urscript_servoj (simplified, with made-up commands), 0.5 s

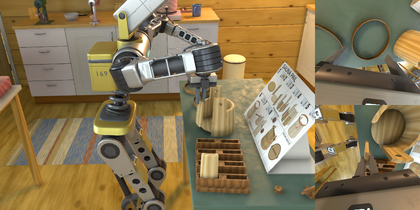R joints 109 21 -107 116 -75 75 -13, 326 -39 974, -6 -2 -100, 97 22 -7, 12. L joints 93 77 -113 105 -72 61 20, 385 315 884, 1 -39 -92, 2 -92 39, 110. Torso joints 422. Base. Camera 230 -1203 1581, -7 88 -47, 100 5 -4
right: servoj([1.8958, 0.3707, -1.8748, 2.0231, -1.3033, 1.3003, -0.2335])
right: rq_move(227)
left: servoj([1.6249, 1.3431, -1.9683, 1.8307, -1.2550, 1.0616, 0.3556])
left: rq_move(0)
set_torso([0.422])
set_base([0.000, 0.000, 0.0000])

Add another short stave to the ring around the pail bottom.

right: servoj([1.7878, 0.1498, -1.9186, 1.8656, -1.3718, 1.2064, 0.0411])
right: rq_move(255)
set_base([0.000, 0.000, 0.0003])
